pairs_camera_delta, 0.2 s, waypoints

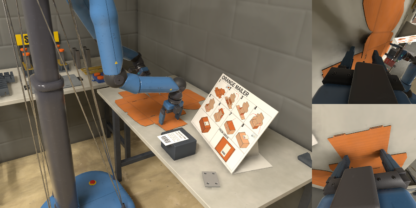R 70 80 1436, -17 76 62, -84 22 -50, 94. L -48 -109 1758, 38 90 -23, 40 -38 -83, 55. Base. Camera 725, 3 -90 -44

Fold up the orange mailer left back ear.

R: position x=-1 y=+5 z=+3 rotation rx=+0.2 ry=-0.1 rz=+0.0 grip=+1 | L: position x=+2 y=+0 z=+0 rotation rx=+0.0 ry=+0.0 rz=+0.1 | base forward=+0 left=+0 turn_left=+0.0
